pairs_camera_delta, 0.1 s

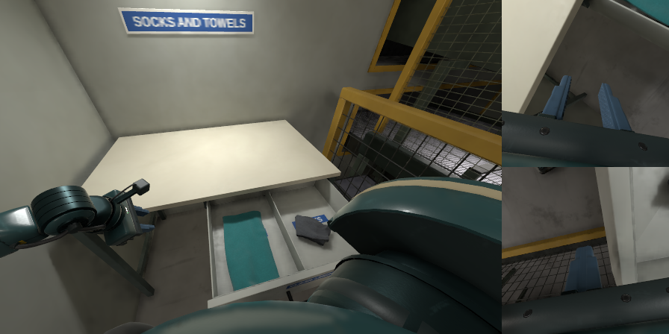R 359 302 475, -1 80 60, -25 -59 77, 0. L -290 148 461, 4 38 92, 53 78 -34, 38. Base. Head -35 38. Camera 1315, 0 -79 -62

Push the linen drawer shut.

R: position x=-7 y=-7 z=+30 rotation rx=+3.5 ry=-0.6 rz=+0.8 | L: position x=+0 y=+0 z=+0 rotation rx=+0.1 ry=-0.1 rz=+0.1
